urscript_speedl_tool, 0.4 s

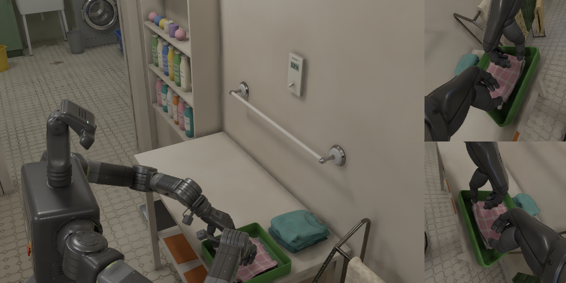R 46 1033 1002, -8 100 3, 36 0 93, 20, tips 15 29 124, 21 65 126, 4 65 125, -13 65 122, -28 67 109. L 3 1034 1091, 0 100 0, -99 0 15, 20, tips 15 -29 124, 21 -65 126, 4 -64 125, -13 -65 122, -28 -67 110. Base. Camera 1841, -1 50 86, 100 2 0

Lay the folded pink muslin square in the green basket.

speedl(in_tool([-0.020, 0.020, -0.119, 0.00, 0.00, 0.00]), a=5) # right
rq_move(201) # right
set_thumb([0.000, 0.000, 0.000]) # right
set_index([0.000, 0.000, 0.000]) # right
set_middle([0.000, 0.000, 0.000]) # right
set_ring([0.000, 0.000, 0.000]) # right
set_little([0.000, 0.000, 0.000]) # right
speedl(in_tool([-0.043, -0.017, -0.117, 0.26, 0.00, 0.00]), a=5) # left
rq_move(201) # left
set_thumb([0.000, 0.000, 0.000]) # left
set_index([0.000, 0.000, 0.000]) # left
set_middle([0.000, 0.000, 0.000]) # left
set_ring([0.000, 0.000, 0.000]) # left
set_little([0.000, 0.000, 0.000]) # left
set_base([0.000, 0.000, 0.000])
